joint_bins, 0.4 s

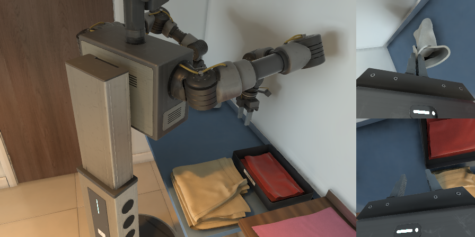R joints 107 33 -124 117 -62 3 21, 465 -250 192, 0 0 -100, -52 -85 0, 50. L joints 96 4 -117 93 -72 -35 103, 632 93 192, 63 14 -76, -74 -16 -65, 4. Torso joints 797. Base. Camera -611 -678 924, 67 49 -56, 62 -78 5

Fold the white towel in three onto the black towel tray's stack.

128 128 128 128 128 128 128 116 159 128 125 158 129 152 139 4 129 128 128 128
